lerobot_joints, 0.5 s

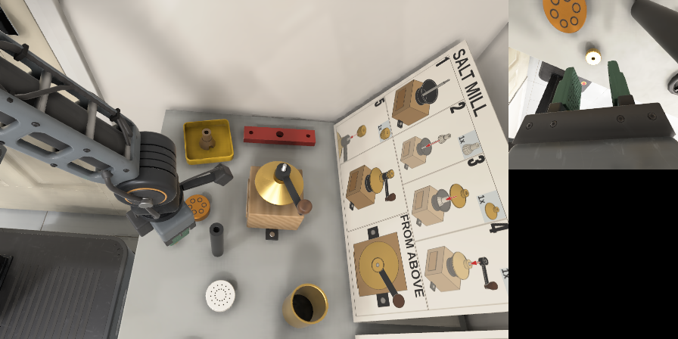R joints -10 41 109 0 30 -32, 487 78 835, 0 0 -100, 68 -74 0, 39. Torso joints 518. Camera 596 -111 1380, 5 49 -87, 100 5 8
{"j1.pos": -10.3, "j2.pos": 41.0, "j3.pos": 108.6, "j4.pos": 0.3, "j5.pos": 30.3, "j6.pos": -32.5, "grip.pos": 41, "t1.pos": 517.9}

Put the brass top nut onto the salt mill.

{"j1.pos": -10.3, "j2.pos": 45.6, "j3.pos": 107.9, "j4.pos": -0.1, "j5.pos": 26.4, "j6.pos": -40.8, "grip.pos": 41, "t1.pos": 518.0}
